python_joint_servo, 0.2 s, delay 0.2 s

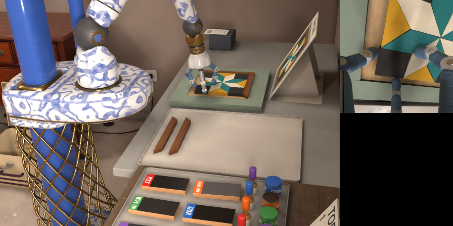R joints -47 40 -1 121 0 11 61, 356 308 842, 11 11 -99, 96 -26 8, 69, tips 0 -42 147, 37 21 147, -37 21 146. Torso joints 586. Base. Camera 718 -1303 1594, -27 84 -46, 96 27 -7
arm.servo_j([-0.816, 0.692, -0.010, 2.105, 0.006, 0.184, 1.067])
arm.gripper.move(0.069)
arm.move_thumb(0.000, -0.042, 0.147)
arm.move_index(0.037, 0.021, 0.147)
arm.move_middle(-0.037, 0.021, 0.146)
torso.move(0.586)
base.move(0.000, 0.000, 0.000)

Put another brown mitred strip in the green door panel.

arm.servo_j([-0.814, 0.644, -0.010, 2.122, 0.006, 0.218, 1.064])
